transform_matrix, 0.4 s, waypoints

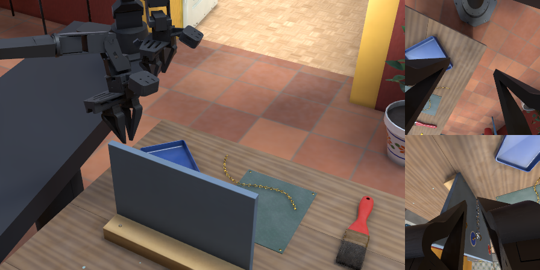R 395 -219 189, 25 -23 -94, 38 92 -12, 17. L 341 78 170, -1 -3 -100, 1 100 -3, 66. Camera 838 -1015 850, -26 76 -59, 94 33 0
right matrix: -0.891 0.377 0.254 0.395 0.323 0.918 -0.228 -0.219 -0.319 -0.121 -0.940 0.189; gripper: 0.017
left matrix: -1.000 0.013 -0.007 0.341 0.014 0.999 -0.030 0.078 0.007 -0.030 -1.000 0.170; gripper: 0.066

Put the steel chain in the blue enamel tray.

right matrix: -0.640 0.670 0.376 0.426 0.521 0.738 -0.429 -0.216 -0.564 -0.079 -0.822 0.160
left matrix: -1.000 0.013 -0.007 0.341 0.014 0.999 -0.030 0.079 0.007 -0.030 -1.000 0.170
